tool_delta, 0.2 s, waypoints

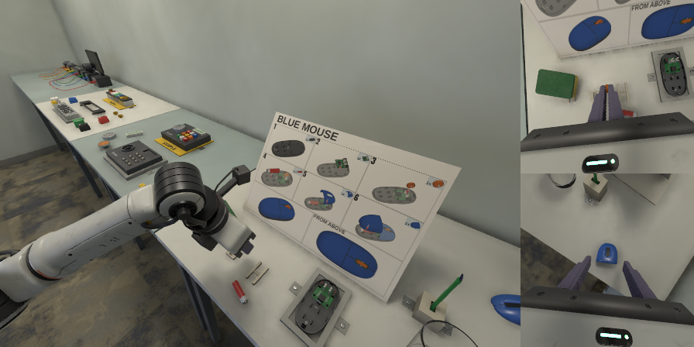R 536 433 194, -33 94 10, 27 0 96, 74. L -34 428 311, 29 90 32, 75 0 -67, 6. Base. Camera 1329, 0 59 81, 100 0 0

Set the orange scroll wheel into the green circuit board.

L543657513500499501494 B500500501
